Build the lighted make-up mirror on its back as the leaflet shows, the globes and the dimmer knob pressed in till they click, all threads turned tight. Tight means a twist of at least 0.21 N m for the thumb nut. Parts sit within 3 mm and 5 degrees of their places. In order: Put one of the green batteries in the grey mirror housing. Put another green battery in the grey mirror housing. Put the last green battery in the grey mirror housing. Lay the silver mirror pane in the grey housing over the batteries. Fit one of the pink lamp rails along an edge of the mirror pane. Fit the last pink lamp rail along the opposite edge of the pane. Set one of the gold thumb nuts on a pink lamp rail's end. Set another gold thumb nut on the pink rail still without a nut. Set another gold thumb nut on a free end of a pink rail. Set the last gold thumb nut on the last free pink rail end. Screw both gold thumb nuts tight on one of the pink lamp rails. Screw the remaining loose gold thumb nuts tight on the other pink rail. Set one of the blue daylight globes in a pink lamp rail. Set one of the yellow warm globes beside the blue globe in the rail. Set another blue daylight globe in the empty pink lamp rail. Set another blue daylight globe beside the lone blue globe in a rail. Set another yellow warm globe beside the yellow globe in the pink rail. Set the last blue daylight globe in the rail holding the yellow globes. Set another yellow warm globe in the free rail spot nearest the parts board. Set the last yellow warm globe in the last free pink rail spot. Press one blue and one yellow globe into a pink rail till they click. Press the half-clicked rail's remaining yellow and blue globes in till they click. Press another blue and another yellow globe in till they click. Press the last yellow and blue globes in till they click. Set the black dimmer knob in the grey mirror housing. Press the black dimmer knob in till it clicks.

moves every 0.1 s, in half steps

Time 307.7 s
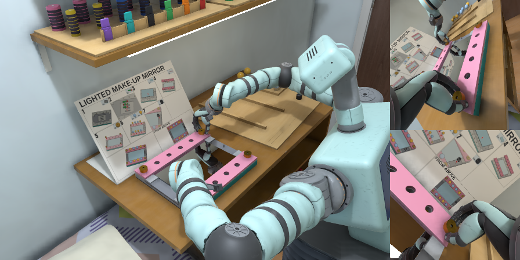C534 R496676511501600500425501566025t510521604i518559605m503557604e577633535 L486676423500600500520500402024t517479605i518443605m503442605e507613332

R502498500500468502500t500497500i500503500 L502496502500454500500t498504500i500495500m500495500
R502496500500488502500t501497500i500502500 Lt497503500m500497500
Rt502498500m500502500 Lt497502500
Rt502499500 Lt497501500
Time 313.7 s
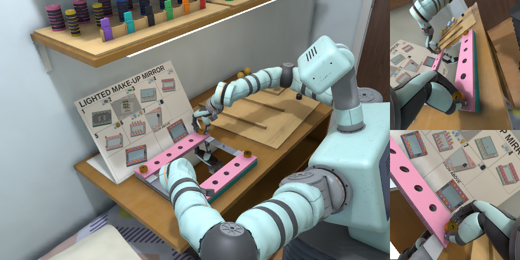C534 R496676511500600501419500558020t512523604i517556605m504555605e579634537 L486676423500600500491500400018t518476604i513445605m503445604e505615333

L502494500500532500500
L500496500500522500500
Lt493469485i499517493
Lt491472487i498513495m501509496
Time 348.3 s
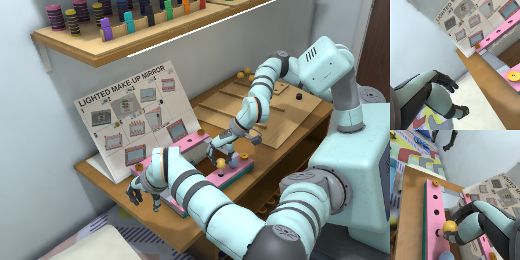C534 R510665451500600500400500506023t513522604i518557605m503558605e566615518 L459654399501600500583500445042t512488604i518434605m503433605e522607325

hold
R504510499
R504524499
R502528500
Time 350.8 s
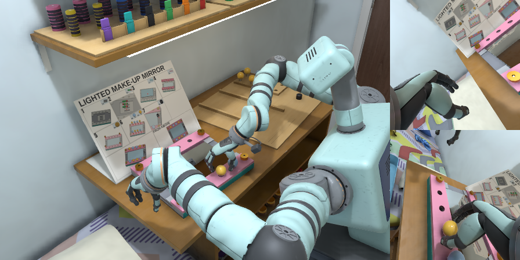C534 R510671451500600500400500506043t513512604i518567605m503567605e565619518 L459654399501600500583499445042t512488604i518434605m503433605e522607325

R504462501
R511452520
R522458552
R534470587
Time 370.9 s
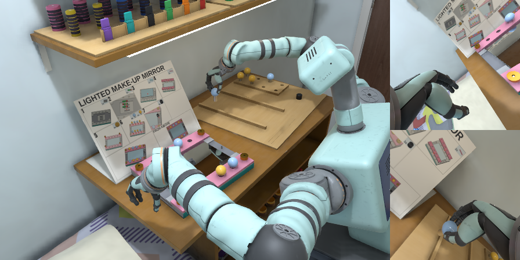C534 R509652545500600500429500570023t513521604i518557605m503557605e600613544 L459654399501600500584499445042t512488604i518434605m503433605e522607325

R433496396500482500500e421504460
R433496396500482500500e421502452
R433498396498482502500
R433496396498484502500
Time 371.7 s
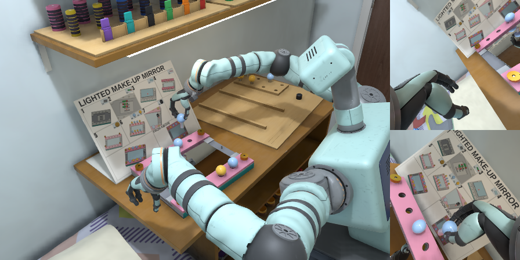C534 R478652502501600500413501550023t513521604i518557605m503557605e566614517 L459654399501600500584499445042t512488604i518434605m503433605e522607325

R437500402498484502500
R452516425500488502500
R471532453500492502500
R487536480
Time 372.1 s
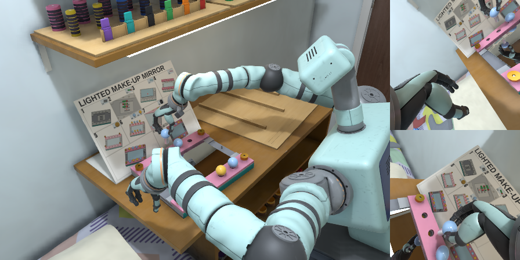C534 R464657482501600500408501540023t513521604i518557605m503557605e556620499 L459654398501600500584500445042t512488604i518434605m503433605e522607325

R499532496
R502528502
R504526501500498502500
R504514501
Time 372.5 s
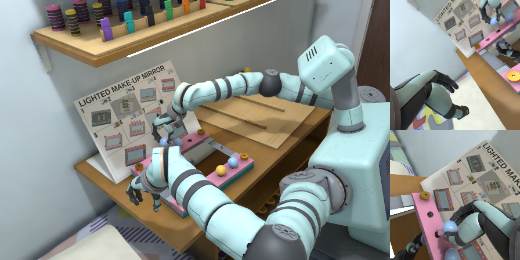C534 R463663481500600500408500539023t513521604i518557605m503557605e555623500 L459654399501600500583499445042t512488604i518434605m503433605e522607325

Ri499492498m501494498
R504498501
hold
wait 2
Rt500508498i499495499m500496499
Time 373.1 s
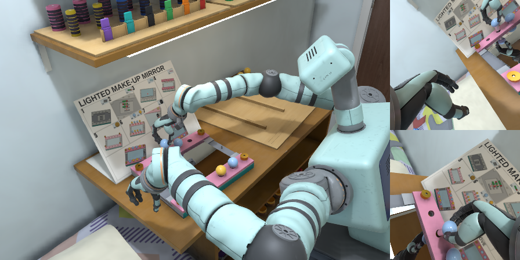C534 R464665481500600500408500539023t513521604i518556605m504557605e555624500 L459654399501600500584500445042t512488604i518434605m503433605e522607325

R504496501
R507496503e500496498
R507496503
hold
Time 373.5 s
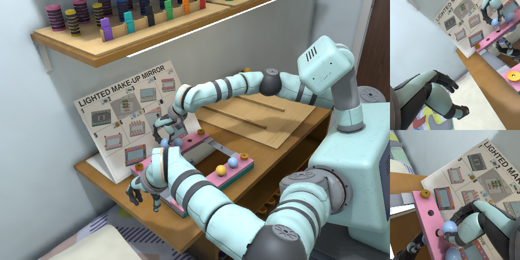C534 R464665482500600500408500539024t512521604i517557605m503557605e556623501 L459654399501600500583499445042t512488604i518434605m503433605e522607325

R504496501
hold
R504498501
R504508499
R502520498
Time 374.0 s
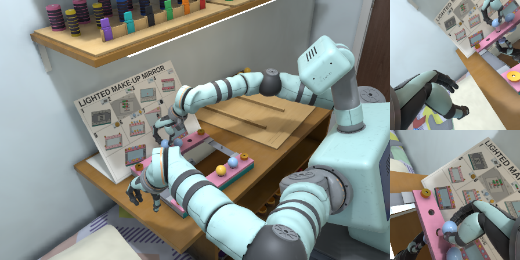C534 R464667482500600500408500539024t512521604i517557605m503557605e556623501 L459654399501600500584500445042t512488604i518434605m503433605e522607325

R502526500
R502524502
R504514501
hold
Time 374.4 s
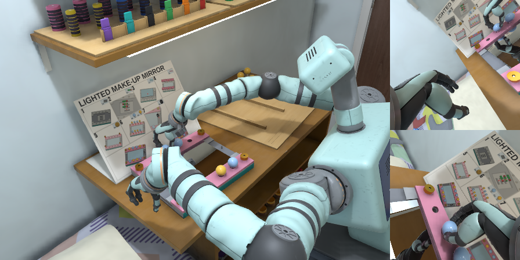C534 R464672482500600500408500539024t512521604i517557605m503557605e555626501 L459654399501600500583499445042t512488604i518434605m503433605e522607325

hold
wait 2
Rt500505499i500497499m500497499
Rt500501500i500499500m500499500
Rt500499500i500501500m500501500
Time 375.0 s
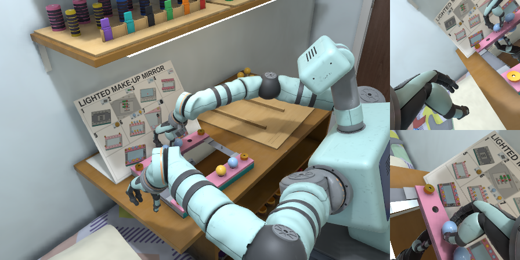C534 R464672482500600500408500539025t512520604i517557605m503557605e555626501 L459654399501600500583499445042t512488604i518434605m503433605e522607325

Rt500499500i500502500m500502500
Rt500498500i500503500m500503500
Rt500497500i500503500m500503500
Rt500492500i500508500m500508500
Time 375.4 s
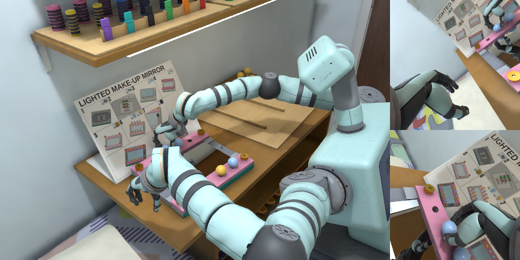C534 R464672482500600500408500539031t512517604i517560605m503561606e555626501 L459654399501600500583500445042t512488604i518434605m503433605e522607325

Rm500508500
R504498499i500506500
hold
hold
hold
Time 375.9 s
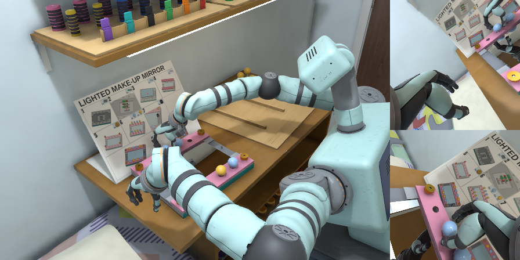C534 R464672481500600500408500539044t512511604i517567605m503568606e555626501 L459654399501600500583499445042t512488604i518434605m503433605e522607325

R504486501
R504464501
R515452513500502500500
R538454541500508500500
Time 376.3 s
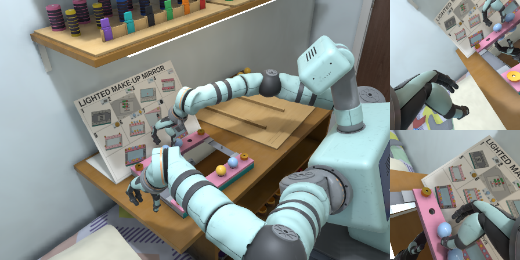C534 R465666482500600500408500539044t512511604i517567605m503568606e556623502 L459654399501600500583499445042t512488604i518434605m503433605e522607325

R559468569500512500500
R574484590498512498500e552476593
R580494601498514498500
R581496603500516498500
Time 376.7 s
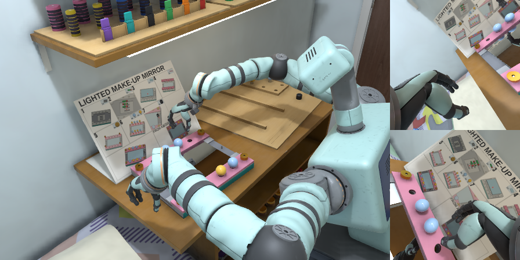C534 R479662500499600500412500548044t512511604i517567605m503568606e568618522 L459654399501600500583499445042t512488604i518434605m503433605e522607325

R579496603502516498500
R577496604500516498500
R575498606500516498500
R574498608500516498500
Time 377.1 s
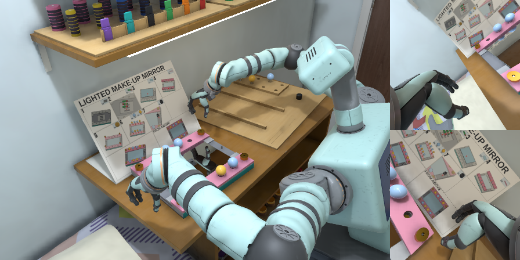C534 R496662523500600500419500558044t512511604i517567605m503568606e586616538 L459654399501600500583500445042t512488604i518434605m503433605e522607325

R572496609500516498500
R571498607500516500500e572502537
R571498607502516500500e575498530
R571496607502516498500
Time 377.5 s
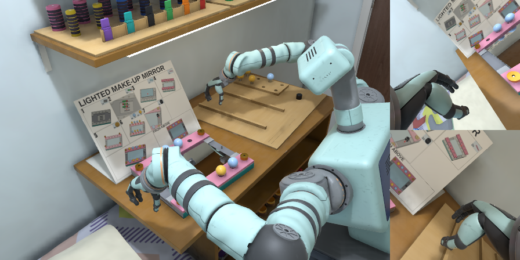C534 R512662547500600500426500568044t512511604i517567605m503568606e604616547 L459654399501600500583500445042t512488604i518434605m503433605e522607325

R570496607500516498500
R568496608500514500500
R568498608500514500500
R568498608500516500500
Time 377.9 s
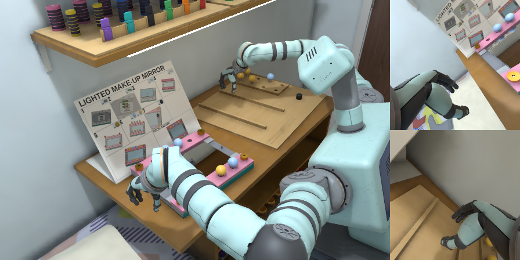C534 R528662570500600499434501576044t512511604i517567605m503568606e619618550 L460654399501600500583500445042t512488604i518434605m503433605e522607325

R568496608502516500500
R567496606502516500500
R567496606502516500500
R567496606502516500500e513504503
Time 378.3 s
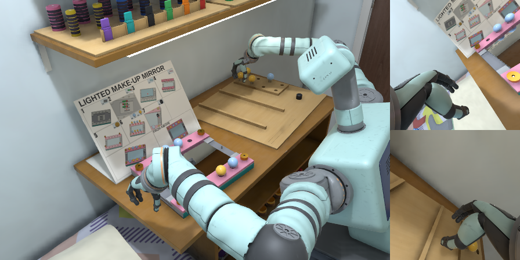C534 R543662594500600500444500583044t512511604i517567605m503568606e628620551 L460654399501600500583500445042t512488604i518434605m503433605e522607325

R567496604500514500500e504504501
R566496600500514500500
R556500584502512500500
R537510553502508500500
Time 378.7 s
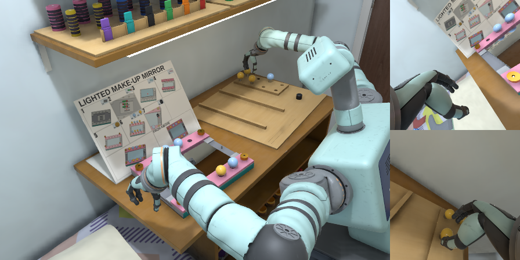C534 R558662616500600499453501588044t512511604i517567605m503568606e629622551 L460653399501600500584500445042t512488604i518434605m503433605e522607325

R518512527502506500500
R506506509
R502500500
hold
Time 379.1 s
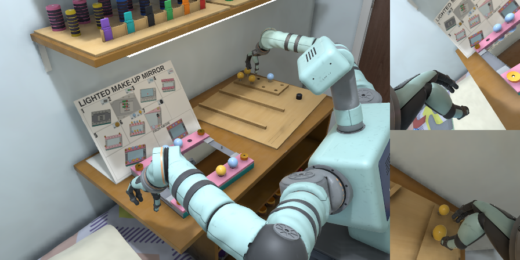C534 R560664620500600499455501589044t512511604i517567605m503568606e628623552 L460654399501600500583500445042t512488604i518434605m503433605e522607325

hold
hold
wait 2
R499496496
hold
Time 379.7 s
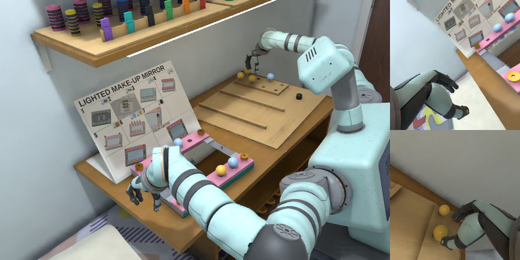C534 R560664619500600500455501589044t512511604i517567605m503568606e628623552 L460654399501600500583500445042t512488604i518434605m503433605e522607325

R499498496
hold
hold
R503514497500498502500
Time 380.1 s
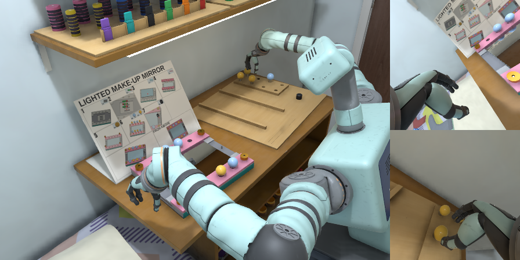C534 R560665619500600500455500589044t512511604i517567605m503568606e628623552 L460654399501600500583500445042t512488604i518434605m503433605e522607325

R503532497
R504538499
R502532500
R502518498
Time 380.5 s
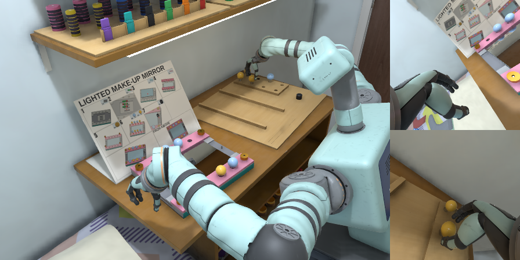C534 R560673619500600500455500589044t512511604i517567605m503568606e629626552 L460654399501600500583499445042t512488604i518434605m503433605e522607325

hold
hold
hold
Rt501504500i500497500m500497500
Rt501509500i500492500m500491500
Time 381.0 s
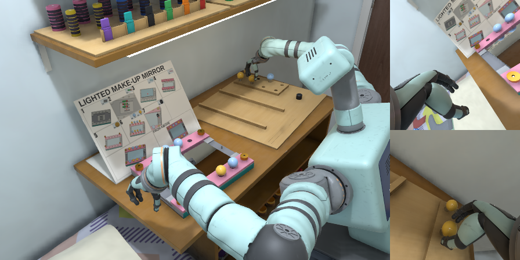C534 R560673619500600500455500589042t512512604i517566605m503567606e630626552 L460654399501600500583500445042t512488604i518434605m503433605e522607325

Rt500513500i500488500m500487500
Rt500503500i500498500m500499500
Rt500507499i500496499m500498499
Rt500501499m500498499
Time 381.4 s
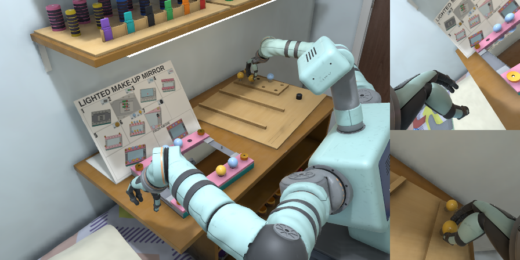C534 R560673619500600500455500589027t513520604i517559605m503560605e630626552 L460654399501600500583500445042t512488604i518434605m503433605e522607325

Rt501507499i500493499m501494499
Rt501510498i500491499m501493499
Rt501513497i500491498
R502494498t501513497m500495499
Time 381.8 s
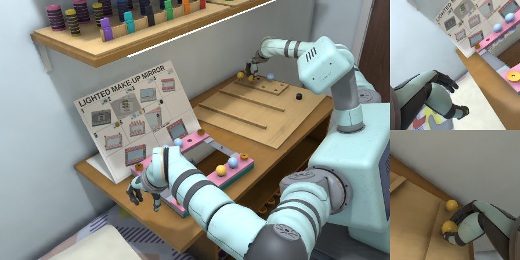C534 R560673619500600500455500589023t513521604i518556605m504557605e630626552 L460654399501600500584500445042t512488604i518434605m503433605e522607325

R502488500t501514497i500492498
R502470500
R500454492
R493442469500496500500
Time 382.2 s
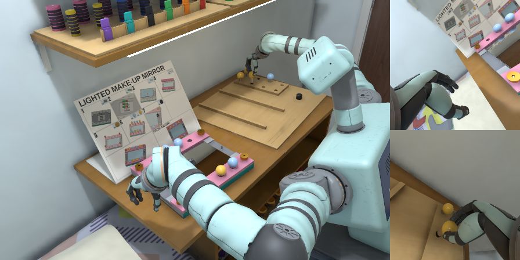C534 R559666618500600500454500589023t513522604i518556605m503557606e630624552 L460654399501600500584499445042t512488604i518434605m503433605e522607325

R484440440500492500500
R475458407500488500500e521474491
R466480385500484500500e523480493
R463490375500482500500e511486495
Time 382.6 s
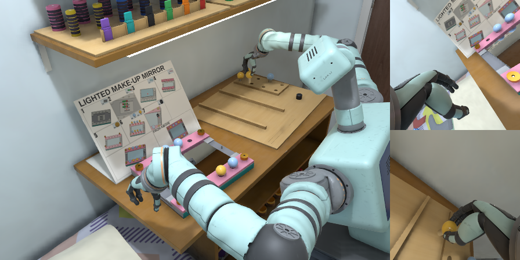C534 R554659600500600501447499585023t513522604i518556605m503557606e635619550 L460653399501600500583500445042t512488604i518434605m503433605e522607325

R461492374498482500500e502490498
R461492374498482500500e489490498
R463492373498482498500
R463494373498482498500
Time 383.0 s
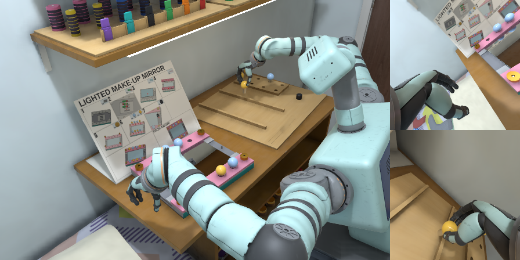C534 R543657569500600501435499576023t513522604i518556605m503557606e635616550 L460654399501600500583499445042t512488604i518434605m503433605e522607325

R461490374498482500500
R463490373498482500500
R463492373498482500500
R463492373498482500500e432484491
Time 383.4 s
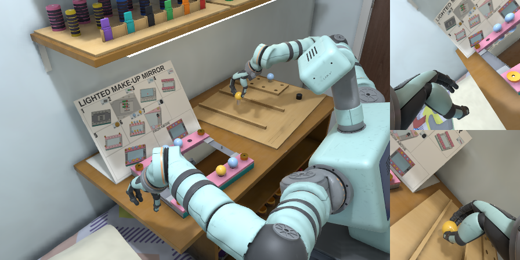C534 R534656542499600501425499566023t513522604i518556605m503557606e625614549 L460654399501600500584499445042t512488604i518434605m503433605e522607325

R463492373498482498500e427478486
R463490375498482500500e421478479
R463490375498482500500m500494498
R464492377500482500500
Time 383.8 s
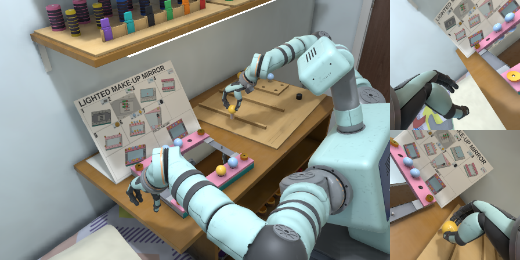C534 R524655514500600500417500555023t513522604i518556605m503557606e608609545 L459654399501600500584499445042t512488604i518434605m503433605e522607325

R464490377498482500500
R464490377498482500500
R464490377498482500500
R464490377498482500500
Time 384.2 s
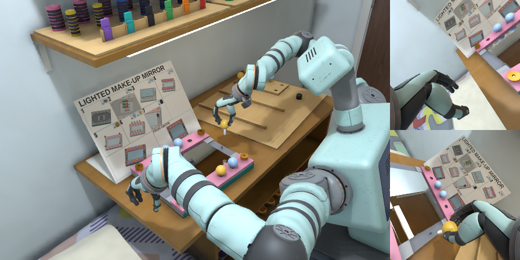C534 R515653486500600500410500544023t513522604i518556605m503557606e588604534 L459654399501600500584500445042t512488604i518434605m503433605e522607325

R464490377498482502500
R464492377498482502500
R464492377498482502500
R464492379498482500500
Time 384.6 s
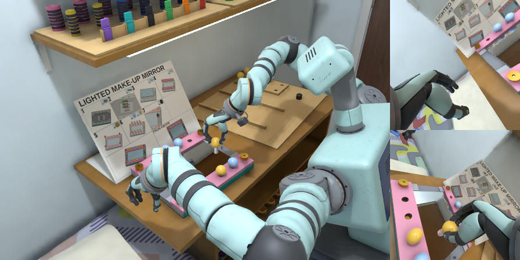C534 R505652459500600500405500531023t513522604i518556605m503557606e571601516 L459654399501600500584499445042t512488604i518434605m503433605e522607325

R468496384498484500500
R474516414498488502500
R484536448498492502500
R493540479498494502500
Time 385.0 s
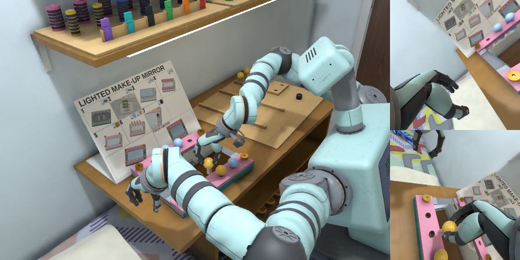C534 R500658442501600500403501523023t513522604i518556605m503557606e562604501 L459654398501600500584500445042t512488604i518434605m503433605e522607325

R499534496498498502500t501511497i499494498
R502530502t501509498i499495499m501495498
R504526501
R504514499
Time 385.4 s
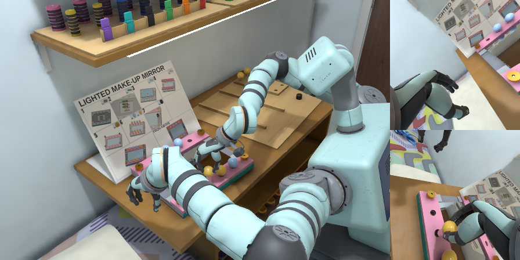C534 R500664442500600500403500522023t514521605i518557605m504557605e560609501 L459654399501600500583499445042t512488604i518434605m503433605e522607325

R502502500
R502498502
hold
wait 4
R505496503
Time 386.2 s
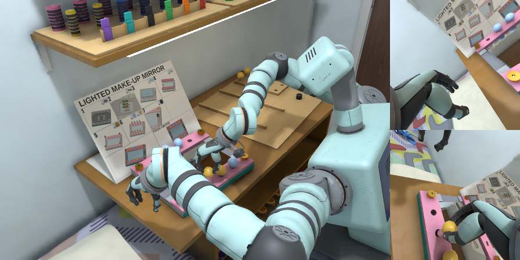C534 R500665442500600500403500523023t514521605i518557605m504557605e560609501 L459654399501600500583500445042t512488604i518434605m503433605e522607325

hold
hold
hold
R502510498
R500524498
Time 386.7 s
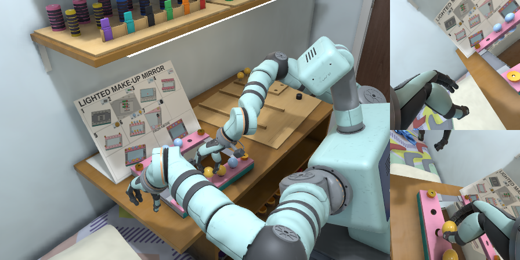C534 R500666442500600500403500523023t514521605i518557605m504557605e559610501 L459654399501600500583500445042t512488604i518434605m503433605e522607325

R500528500
R502524500
R504514499
R504502501
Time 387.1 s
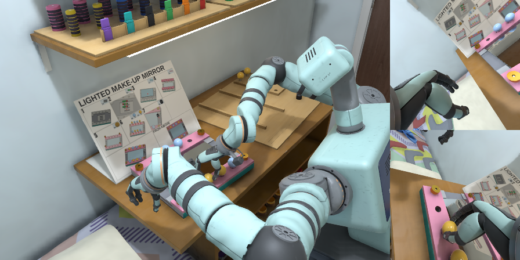C534 R499672442500600500403500523023t514521605i518557605m504557605e558613501 L459654399501600500583499445042t512488604i518434605m503433605e522607325

hold
Rt499510497
R502498500
hold
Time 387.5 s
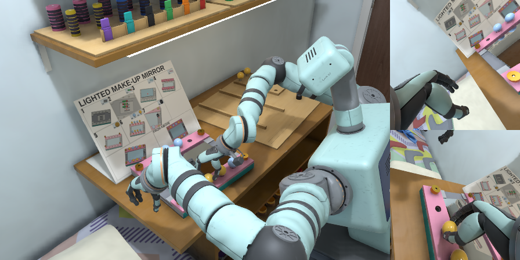C534 R499672442500600500403500523023t513521604i518557605m504557605e558613501 L459654399501600500583500445042t512488604i518434605m503433605e522607325

hold
Rt500507499i500496499m500496499
Rt500502500i500499500m500499500
Rt500499500i500501500m500501500
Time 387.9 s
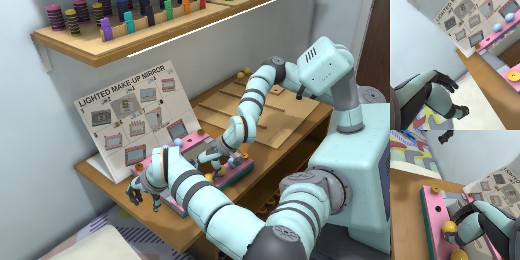C534 R499672442500600500403500523024t513520604i518557605m503557605e558613501 L459654399501600500583500445042t512488604i518434605m503433605e522607325

Rt500499500i500502500m500502500
Rt500498500i500502500m500502500
Rt500498500i500503500m500503500
Rt500494500i500506500m500506500
Rt500493500i500508500m500508500
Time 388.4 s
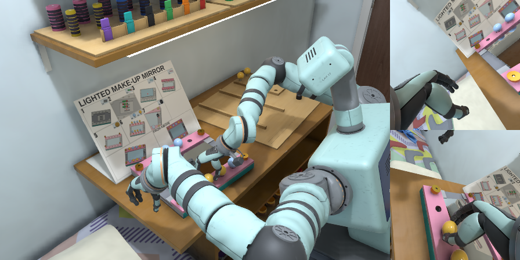C534 R499672442500600500403500523031t513517605i518561605m503561606e558613501 L459654399501600500583499445042t512488604i518434605m503433605e522607325

Ri500507500
Rt500496500
hold
hold
R502492502
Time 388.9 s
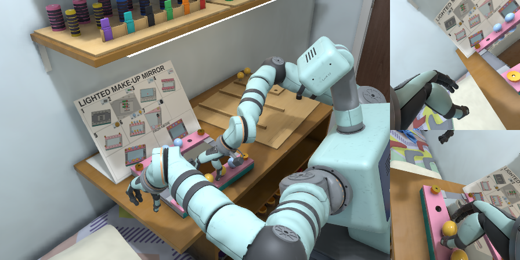C534 R499672442500600500403500523044t513511605i518567605m503567606e558613501 L459654399501600500583500445042t512488604i518434605m503433605e522607325

R502474502
R505456505
R518454535502502500500
R534462570502504500500e533484562
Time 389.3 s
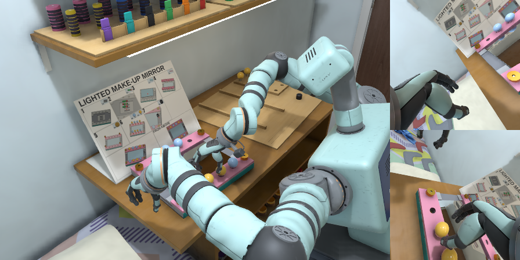C534 R501665445500600500403500523044t513511605i518567605m503567606e561608504 L459654398501600500583500445042t512488604i518434605m503433605e522607325

R545476597500506500500
R550490614500506500500
R554498619500506498500
R553498617500506498500
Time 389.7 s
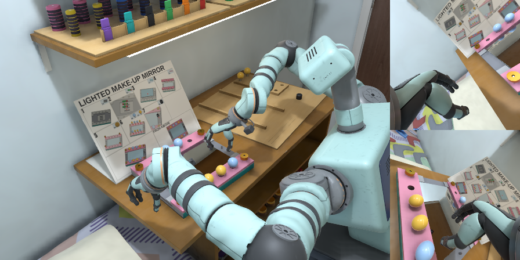C534 R512662468499600500404499527044t513511605i518567605m503568606e575607525 L459654399501600500583499445042t512488604i518434605m503433605e522607325

R553498617502508498500
R556498619502508498500
R556498619500506498500
R554498619500506500500
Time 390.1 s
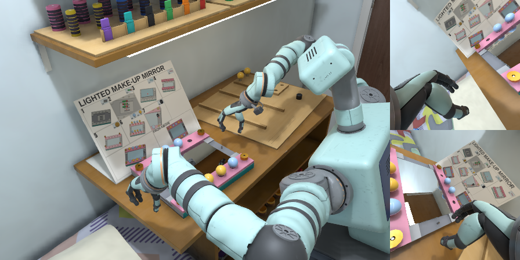C534 R524662494500600499405500532044t513511605i518567605m503568606e597610542 L459654399501600500583500445042t512488604i518434605m503433605e522607325

R554498619502508500500
R554498619502508498500
R553498617502506498500
R553498617502506500500
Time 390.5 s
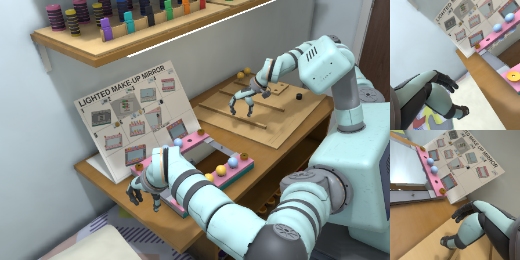C534 R536662520500600500407500537044t513511605i518567605m503568606e623615550 L459654399501600500583500445042t512488604i518434605m503433605e522607325

R553498617500508500500
R553496617500508500500
R553496615502506500500
R553496615502506500500
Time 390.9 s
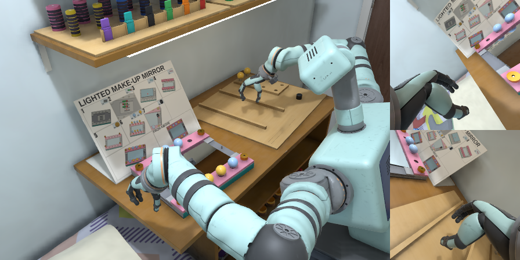C534 R548662546500600500409500541044t513511605i518567605m503568606e643617548 L460654399501600500583500445042t512488604i518434605m503433605e522607325

R551496616502508500500
R551496616502508500500
R553498615502506500500
R553498615500506500500
